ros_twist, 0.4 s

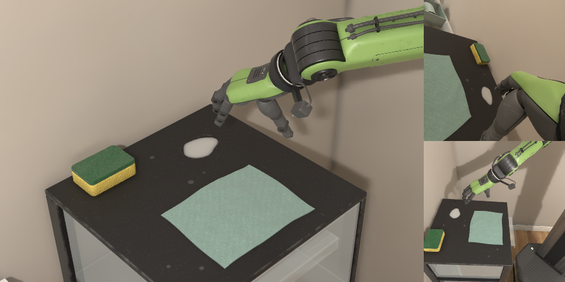R 388 -447 104, -8 -33 -94, 95 -31 3, 96, tips 15 -12 123, 21 106 124, 4 106 125, -13 107 122. Camera 404 523 768, 4 -81 -58, -100 -4 -2

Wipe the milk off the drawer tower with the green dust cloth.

twist: {linear: {x: 0.015, y: 0.071, z: -0.043}, angular: {x: 0.00, y: 0.02, z: 0.35}}
gripper: {position: 0.096}
thumb: {thumb_x: 0.000, thumb_y: 0.000, thumb_z: 0.000}
index: {index_x: 0.000, index_y: 0.000, index_z: 0.000}
middle: {middle_x: 0.000, middle_y: 0.000, middle_z: 0.000}
ring: {ring_x: 0.000, ring_y: 0.000, ring_z: 0.000}
